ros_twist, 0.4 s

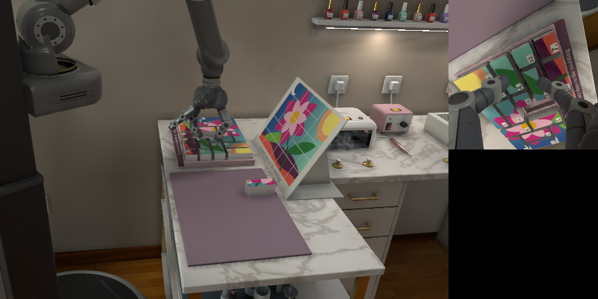R 547 -88 106, 1 1 -100, -45 89 0, 42, tips 0 -34 175, 30 124 157, 0 32 178, -30 125 157. Base. Camera -403 -1050 717, 66 61 -44, 70 -71 6

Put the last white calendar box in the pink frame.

twist: {linear: {x: -0.036, y: -0.296, z: 0.001}, angular: {x: -0.01, y: 0.01, z: -1.09}}
gripper: {position: 0.043}
thumb: {thumb_x: 0.000, thumb_y: 0.000, thumb_z: 0.000}
index: {index_x: 0.000, index_y: 0.000, index_z: 0.000}
middle: {middle_x: 0.000, middle_y: 0.000, middle_z: 0.000}
ring: {ring_x: 0.000, ring_y: 0.000, ring_z: 0.000}
cmd_vel: {linear: {x: 0.000, y: 0.000}, angular: {z: 0.000}}
